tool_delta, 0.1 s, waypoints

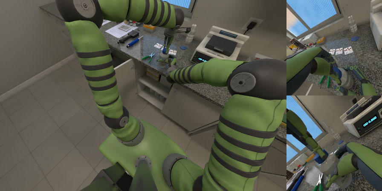R 155 502 622, -49 34 80, 85 -2 53, 69, tips 15 -2 146, 22 81 144, 6 83 144. L 164 427 618, 0 100 0, -6 0 -100, 35, tips 16 -18 147, 23 -67 144, 5 -70 144. Camera 1470, 0 87 50, 100 0 0

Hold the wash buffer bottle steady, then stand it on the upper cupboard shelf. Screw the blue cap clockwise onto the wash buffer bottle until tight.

R499500500500500501486t501526503i498475494m500487497 L497500503500500544486t502462497i497523492m501515494
